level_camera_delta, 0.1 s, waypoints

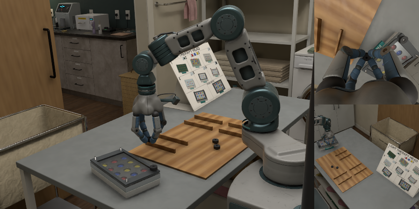R -51 522 1203, 0 100 0, -85 0 -53, 18, tips 0 -18 157, 18 0 157, 0 18 157, -18 0 157. Base. Camera 634, -2 32 95, 100 5 0

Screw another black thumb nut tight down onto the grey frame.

R435498488500426501485t500510495i483500491m500482491r517500491 B500500500
